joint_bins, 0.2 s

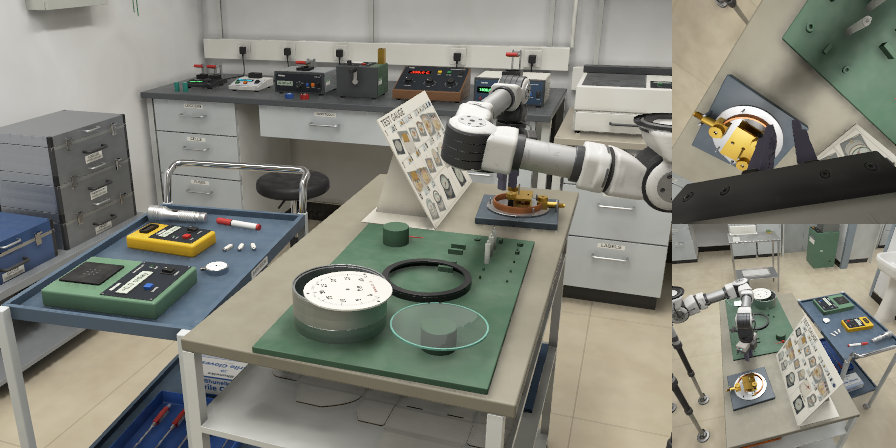R joints -15 98 80 115 79 95 117, 560 -298 114, 0 0 -100, 61 79 0, 23. Torso joints 612. Base. Camera 342 1399 632, 34 -87 -35, -93 -36 -2

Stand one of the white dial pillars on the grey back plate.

100 125 124 148 126 129 128 54 128 128 128 128
